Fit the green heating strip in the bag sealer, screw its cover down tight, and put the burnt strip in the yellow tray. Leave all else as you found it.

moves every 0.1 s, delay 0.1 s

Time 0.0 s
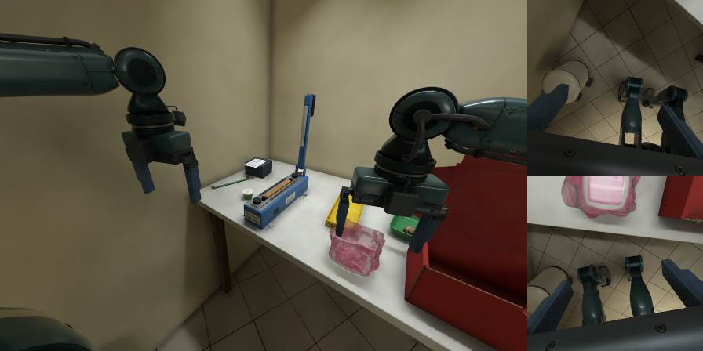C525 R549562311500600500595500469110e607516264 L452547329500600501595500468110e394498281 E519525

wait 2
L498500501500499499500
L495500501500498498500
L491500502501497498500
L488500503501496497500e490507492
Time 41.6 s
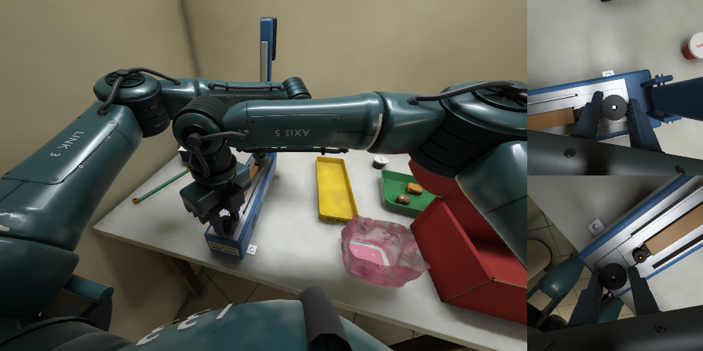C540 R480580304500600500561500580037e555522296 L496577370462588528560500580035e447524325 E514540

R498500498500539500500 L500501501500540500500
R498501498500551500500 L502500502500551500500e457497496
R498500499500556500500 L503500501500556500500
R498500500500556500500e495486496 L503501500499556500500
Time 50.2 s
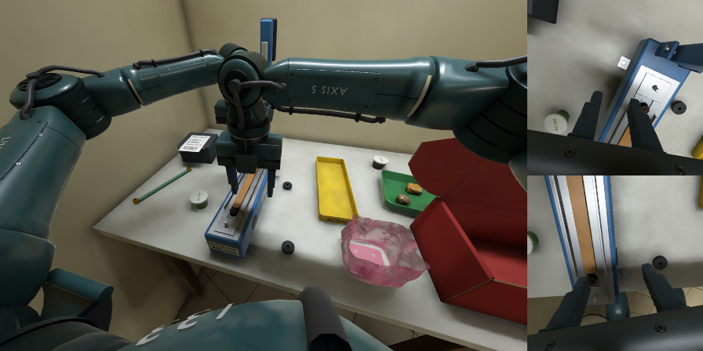C540 R491570319500600499599500486065e562516294 L481568367497600507599503489032e421525321 E514540

R488519511501506500500 L485508513496510499500
R497518504501502500500 L491505508498506500500
R500510500 L497502503
hold
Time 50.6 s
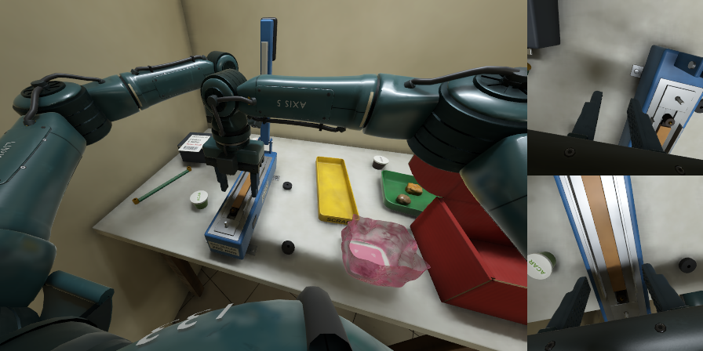C540 R484577325501600500597499474065e554519295 L474572373500600500596500474032e420527321 E514540

L500500500500500500500
hold
hold
R500505500
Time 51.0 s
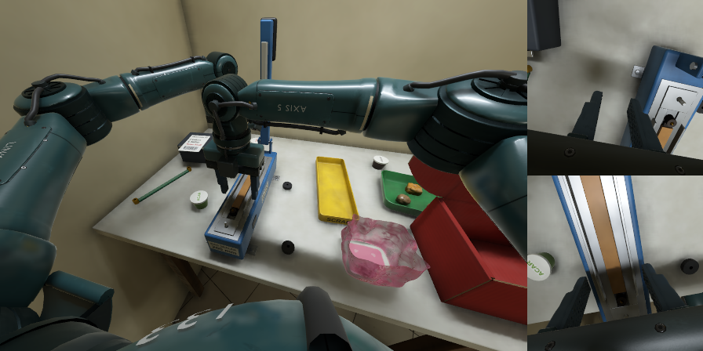C540 R484578324500600500597500474065e554520295 L474572373500600500596500473032e420527322 E514540

R499510501500500500496
R499512501
R499509500
R500505499
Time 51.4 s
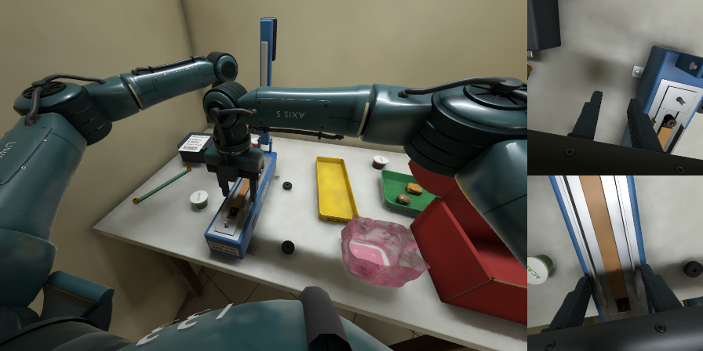C540 R484580325500600500597500474061e554521296 L474572373500600500596500473032e420527322 E514540

hold
hold
R500500500500500500479
hold
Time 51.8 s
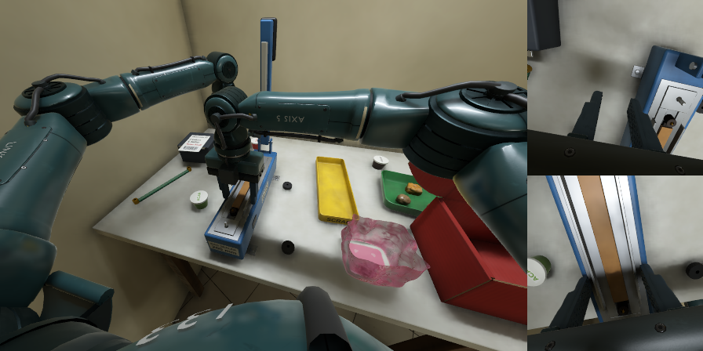C540 R484582324500600500597500474061e554522296 L474572373500600500596500473032e420527322 E514540

hold
hold
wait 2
R500499500
R500494500
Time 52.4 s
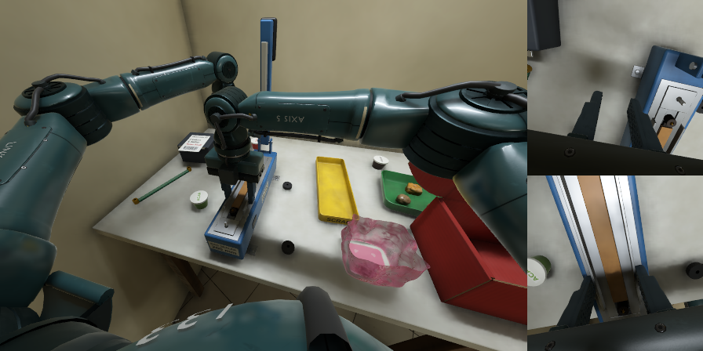C540 R484582324500600500597500474049e554522296 L474572373500600500596500473032e420527322 E514540

R500488500
R501484499
R502485497
R507490490
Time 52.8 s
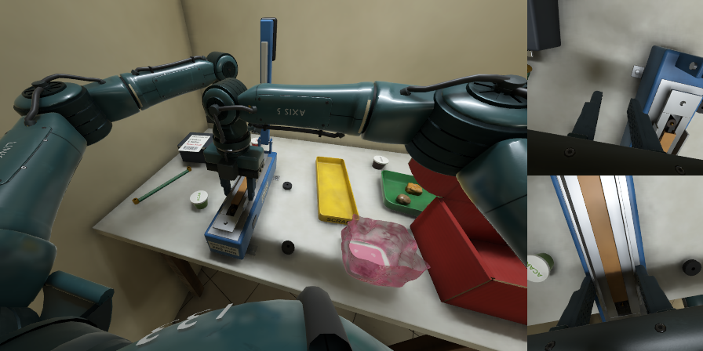C540 R484578324500600500597500474049e554520295 L474572373500600500596500473032e420527322 E514540

R512496482
R514498478
R514498478
R512499482
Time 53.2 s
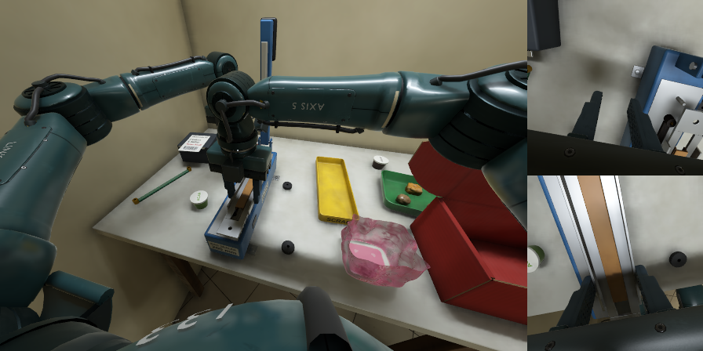C540 R488575318500600500597500474049e560518295 L474572373500600500596500473032e420527322 E514540

R509499486
R505499492
hold
hold
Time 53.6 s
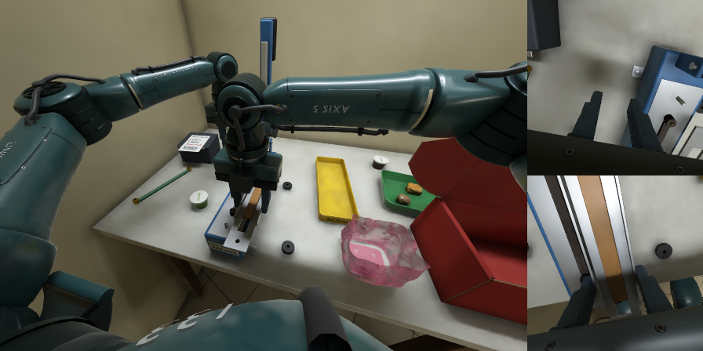C540 R492575312500600500597500474049e566516294 L474572373500600500596500473032e420527322 E514540

hold
R501488499500501500500e501491497 L503499488
R503477496500504500500e503485494 L506499475
R509477489501509500500 L509497462
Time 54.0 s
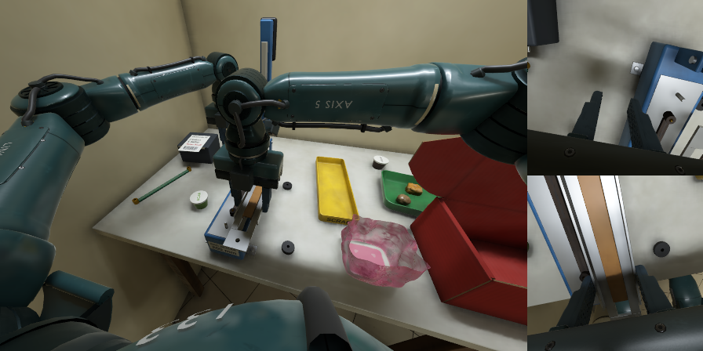C540 R492572311500600500596500473049e566515293 L475572370500600500596500473032e420527321 E514540

R516486481500514500500 L511497455
R521492476500517500500 L513496451
R523495474500518500500 L513497449e490493494
R523496473500518500500 L513497448
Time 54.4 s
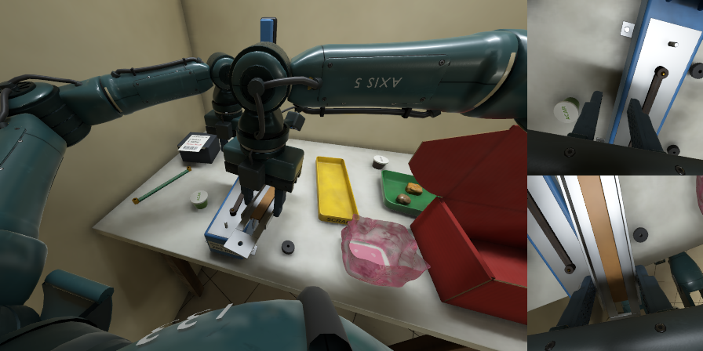C540 R499566304500600500589500454049e573509290 L480571351500600501596501473032e413527319 E514540

R523496474500518500500 L512498450
R524495477500517500500 L511504455
R525495479500517500500 L510510462499501500500
R526496484500518499500e524490483 L506516477
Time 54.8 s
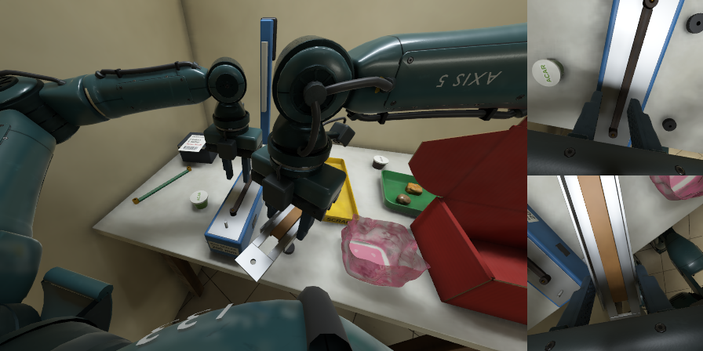C540 R508565294500600500576501435049e584506284 L484571333500600501596501473032e411525317 E514540

R527496488499518499500e525492482 L502517492
R529496492499518500500e527495480 L500512499
R531496495500518500500
R532495499500518500500
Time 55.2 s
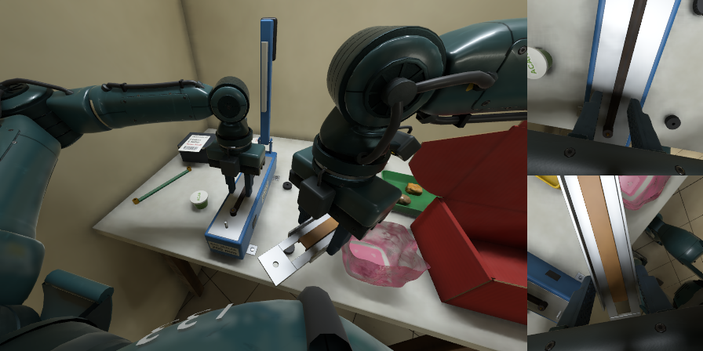C540 R521563288500600500553500415049e595503276 L486577327500600500596500472032e411527318 E514540

R533495503500517499500
R534495506500517499500
R534495507500517499500
R531496507500517500500
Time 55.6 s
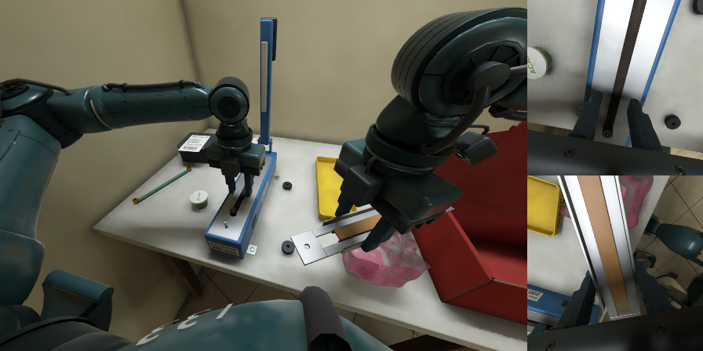C540 R535561290500600500530500405049e606504267 L485577327500600500596500472032e411527318 E514540

R527497507500514500500
R520497505500510500500
R512498503500506499500e506499491
R505499501500503499500
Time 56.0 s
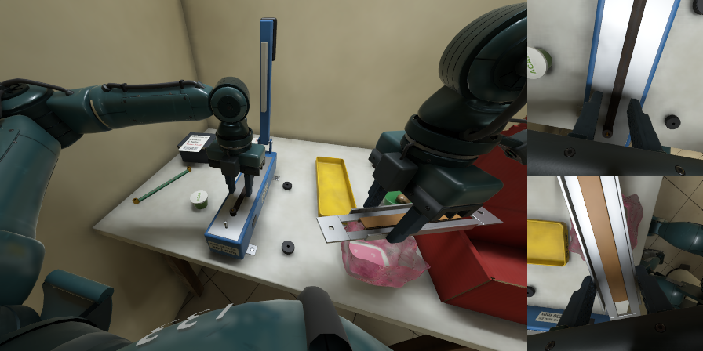C540 R546560292500600500512500401049e614507260 L485577327500600500596500472032e411527318 E514540

hold
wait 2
L501501500
L501502500500499500500
L501503500
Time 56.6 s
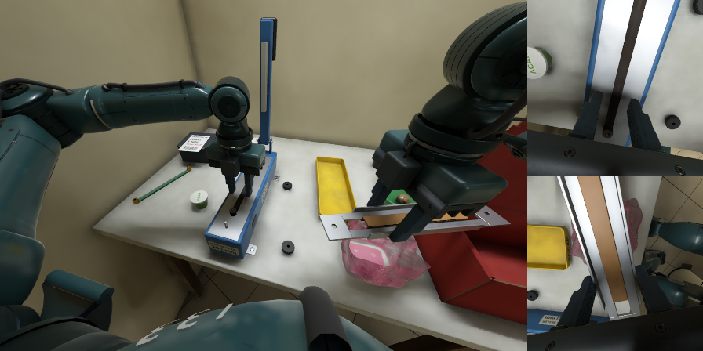C540 R546560293500600500510500401049e614506259 L486577327500600500596500472032e411527318 E514540

L500504500
L500505500
L500505500
L500504500
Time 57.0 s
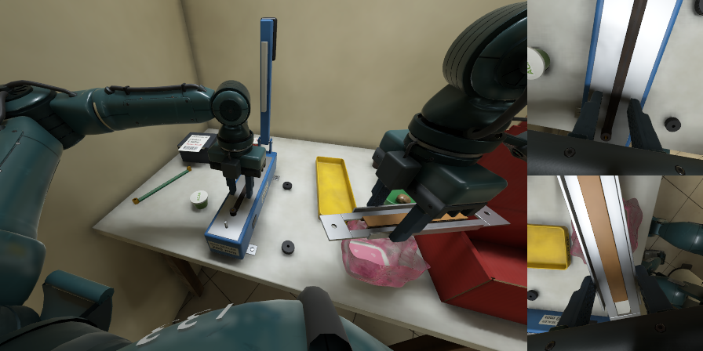C540 R546560293500600500510500401049e614506259 L486579327500600500596501473032e412528318 E514540

L500504500
L500505500
L500505500
L500505500
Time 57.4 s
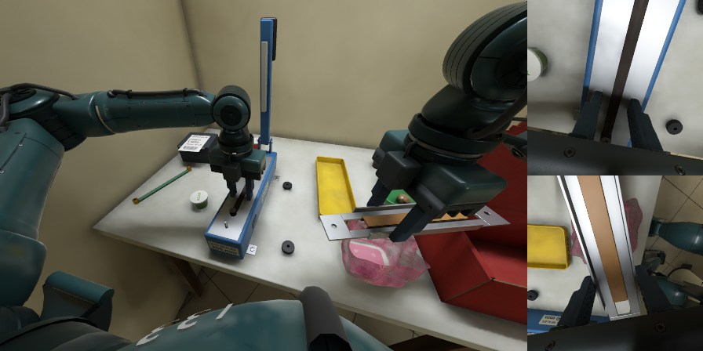C540 R546560293500600500510500401049e614506259 L486581327500600500596501473032e412529318 E514540

L500500500
hold
hold
hold
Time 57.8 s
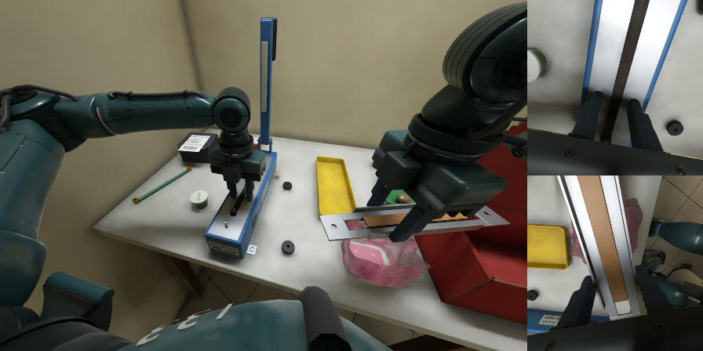C540 R546560293500600500510500401049e614506259 L486581327500600500596500473032e411529318 E514540

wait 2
L500500500499500499490
L500499499499501499468
hold
L500500500
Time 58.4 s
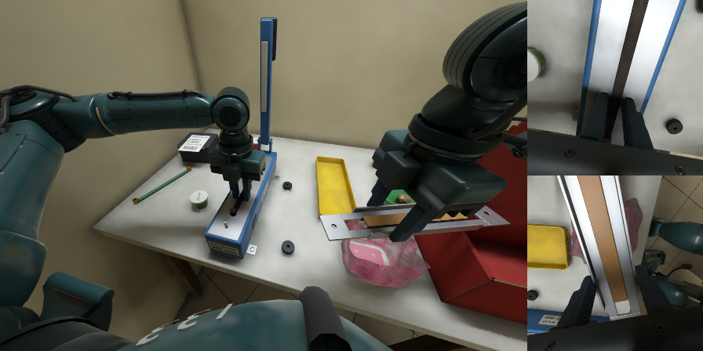C540 R546560293500600500510500401049e614506259 L486581327501600499596499472015e411529318 E514540

hold
L500499500
L500495500
L500489500
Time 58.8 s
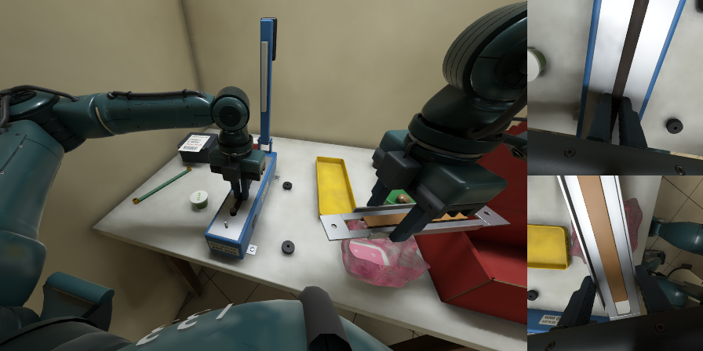C540 R546560293500600500510500401049e614506259 L486581327500600499596499473011e411529318 E514540

L501486500
L501486500
L500487501
L500489500
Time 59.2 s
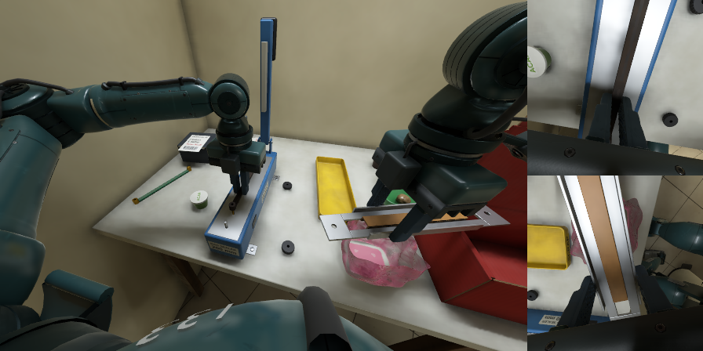C540 R546560293500600500510500401049e614506259 L486575327500600499596499472011e411527318 E514540

L500494500
hold
hold
hold
B500498500
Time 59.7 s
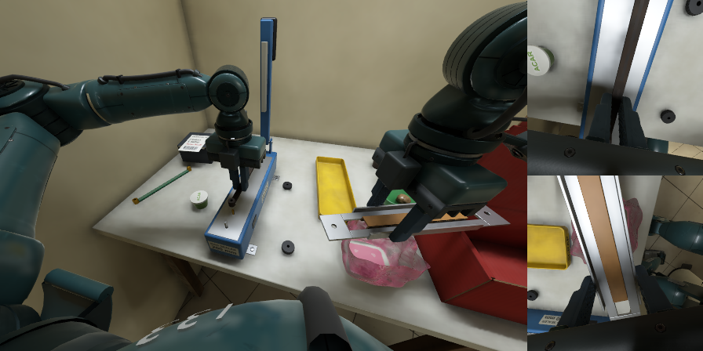C540 R546560293500600500510500401049e614506259 L486573327500600499596499472011e412526318 E514540

B500493500
B500485500
B499478500
B499472500
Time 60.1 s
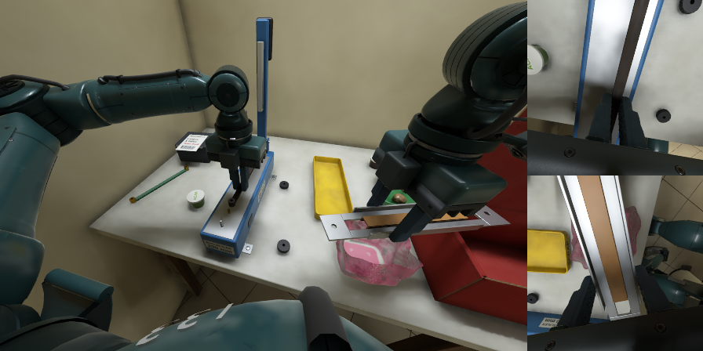C540 R546559292500600500510500401049e613506259 L486573327501600499596499472011e411526318 E514540

B499468499
B500466499
B500467500
B499471500
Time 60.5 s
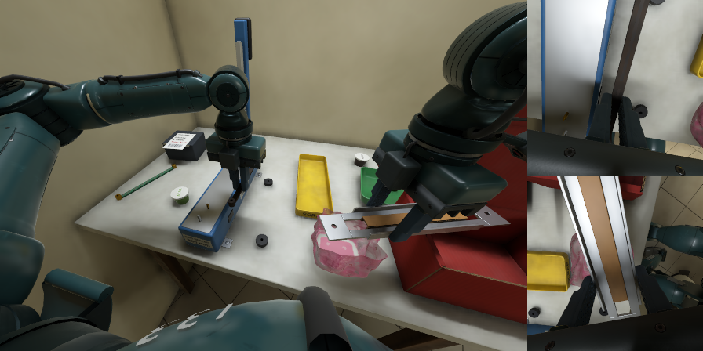C540 R546560293500600500510500401049e614506259 L486573327500600499596499472011e412526318 E514540

B499476500
B500482500
B500489500
hold
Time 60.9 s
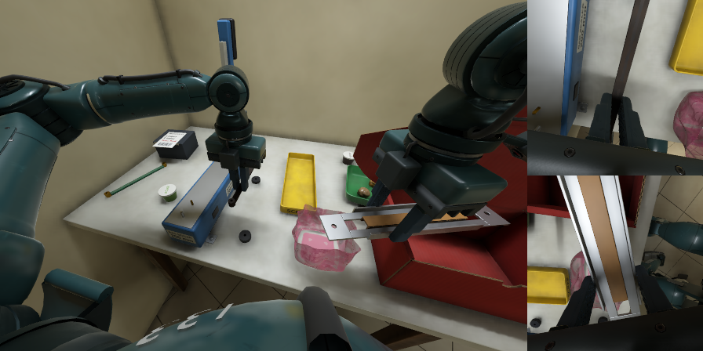C540 R546560293500600500510500401049e613506259 L486573327500600499596500472011e411526318 E514540

hold
hold
hold
hold
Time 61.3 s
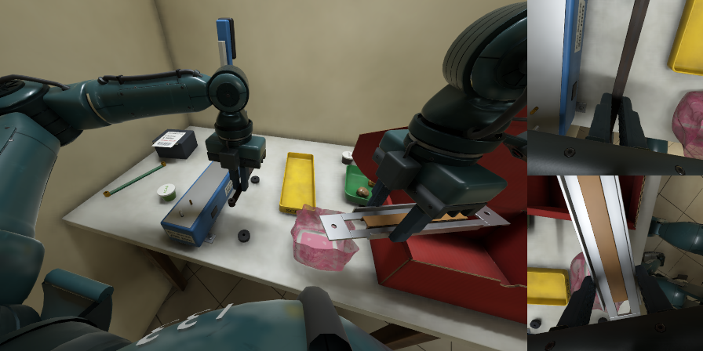C540 R546560293500600500510500401049e614506259 L486573327500600499596499472011e412526318 E514540

L509503505
L520507512500499500500
L530511518500498500500
L536513522501497500500
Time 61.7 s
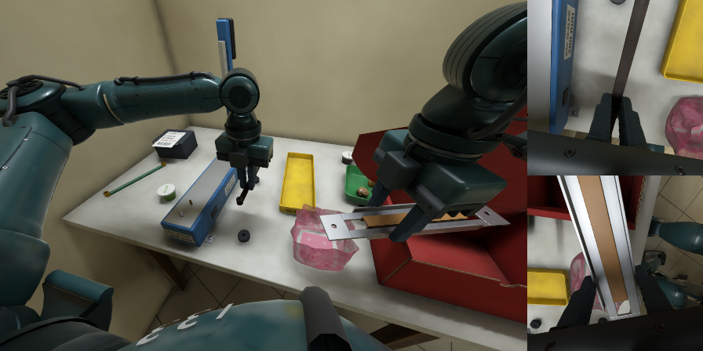C540 R546560293500600500510500401049e614506259 L491575330500600499596500473011e416527320 E514540

L540514524501497500500
L542514524501498500500
L542514525501498500500
L541514525501497500500e545505505
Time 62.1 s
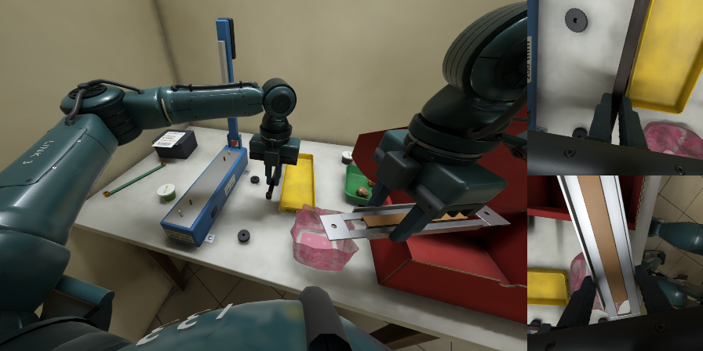C540 R546560293500600500510500401049e614506259 L508580340500600499597500477011e432529325 E514540

L540514525e545505502
L537513522501498499500e543506500
L526513516
L515511509501499499500
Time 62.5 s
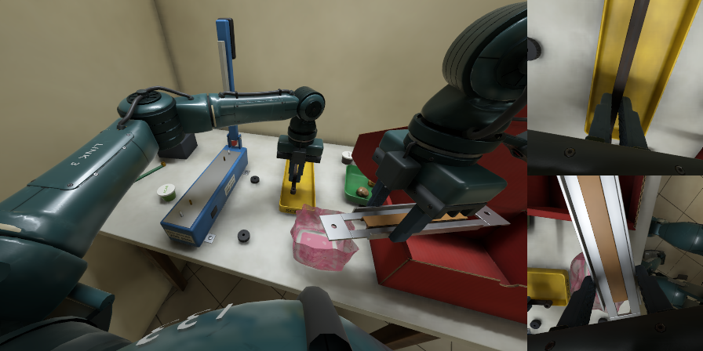C540 R546560293500600500510500401049e614506259 L523586349499600499598500480011e451532326 E514540

L506507504
hold
hold
hold
hold
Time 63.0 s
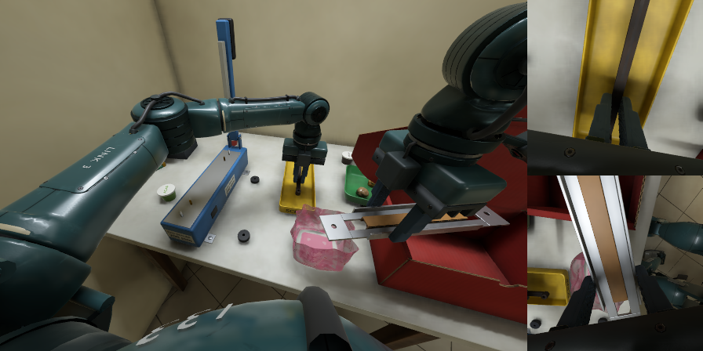C540 R546560293500600500510500401049e614506259 L527589351500600500598500481011e456534326 E514540

L501508500
L503516500
L503519499
L501516499
L500514499
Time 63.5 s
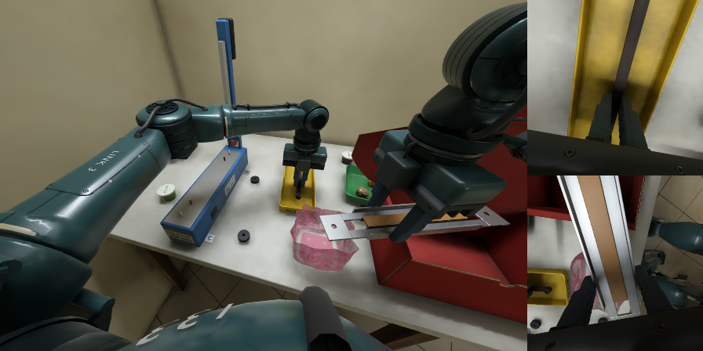C540 R546560293500600500510500401049e614506259 L528594351500600500598500481011e457536326 E514540

L500513500
L500508500
hold
hold
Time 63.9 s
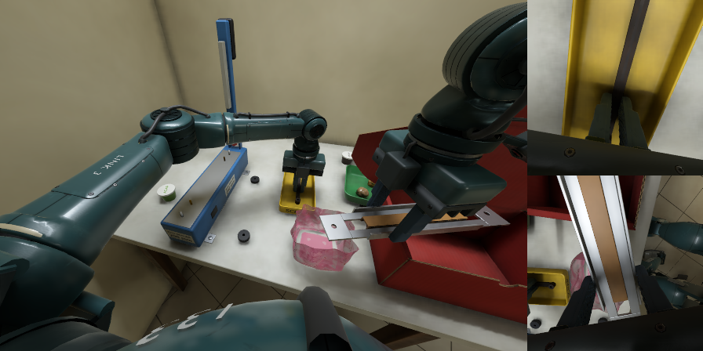C540 R546560293500600500510500401049e614506259 L528599351500600500598500481011e457539326 E514540

hold
L500501500500500501518
hold
L500500500500500500500
hold
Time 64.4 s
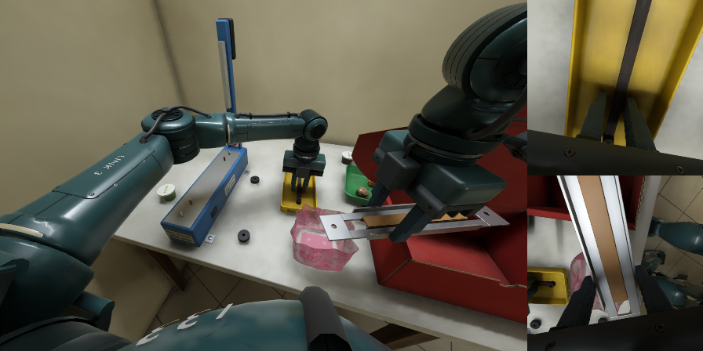C540 R546560293500600500510500401049e614506259 L528599351500600500598500481027e457539326 E514540

L500498500
L500486500
L498474500500500500505
L486467501e487480501
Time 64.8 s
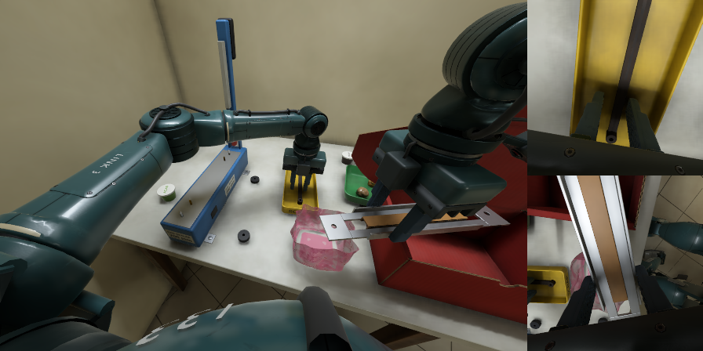C540 R546560293500600500510500401049e614506259 L527595351500600500598500481029e457538326 E514540

L472467502500501500510
L460471502500502500500
L453477501500503500507
L450480502499503500500
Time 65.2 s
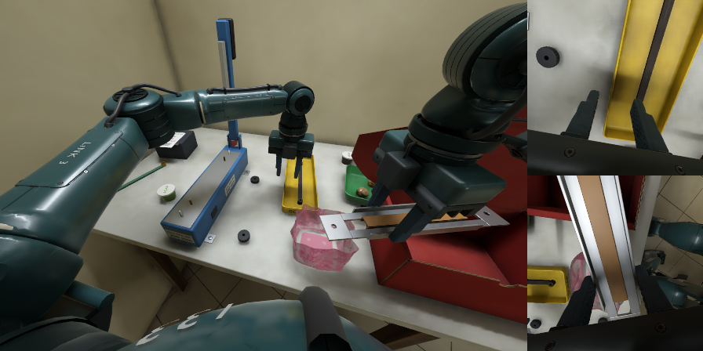C540 R546560293500600500510500401049e614506259 L517583352500600500598500480040e446531326 E514540

L449480502499503500507
L450480502e457489490
L450480502500502501507
L450481502500503501500
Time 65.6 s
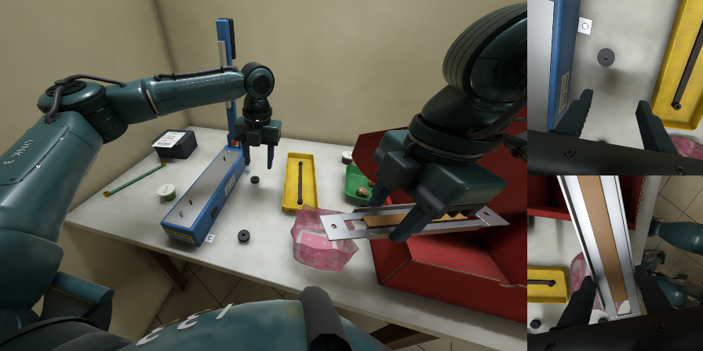C540 R546560293500600500510500401049e614506259 L494574353501600500597500476059e427527323 E514540

L449482502500503500507
L448486502499502500500
L447490502499503500500
L447497501500503501500
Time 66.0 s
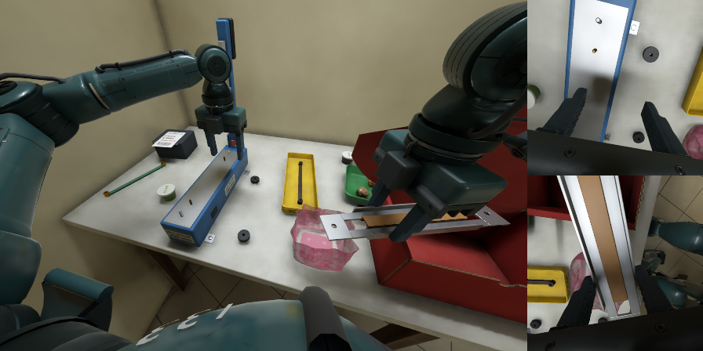C540 R546559293500600500510500401049e614506259 L472567353501600500596499472068e410526317 E514540

L446502501500503501500e465506477
L447508501e468505476
L448513501500502500500
L449518500500503500500
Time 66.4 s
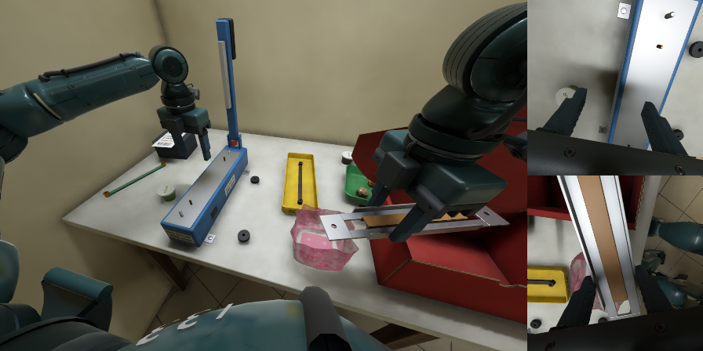C540 R546560293500600500510500401049e614506259 L452568354500600500595500468068e395529307 E514540

L449520500499503500500
L450521501499503501500
L450521501500503501500
L450521500
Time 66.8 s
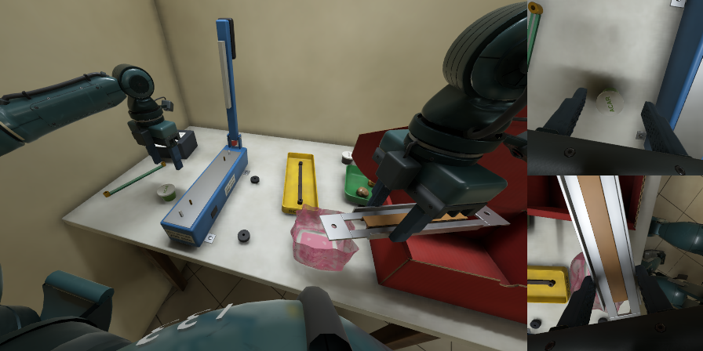C540 R546560293500600500510500401049e614506259 L428577354500600500593500464068e384534297 E514540

L450521500500502500500
L450520500500503500500
L450520501500503500500
L452520500500502500500
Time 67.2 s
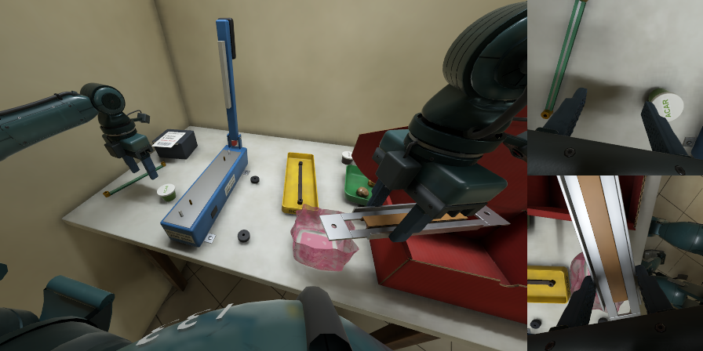C540 R546560293500600500510500401049e614506259 L407586354500600500592500460068e377538287 E514540

L456520500500502501500
L470520500
L486518500
L496511501
